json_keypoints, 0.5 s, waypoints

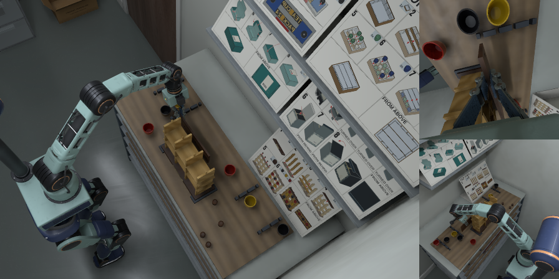R 603 33 141, 1 -25 -97, 100 1 1, 7. Base. Camera 151 -699 1744, 28 32 -90, 84 -54 7
{"arm": {"points": [601.9, 63.7, 257.2, 589.3, 33.1, 141.0, 616.8, 33.5, 141.2]}, "base": [0.0, 0.0, 0.000]}

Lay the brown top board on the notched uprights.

{"arm": {"points": [587.9, 31.4, 453.2, 579.3, 0.9, 337.0, 599.3, 1.2, 337.2]}}
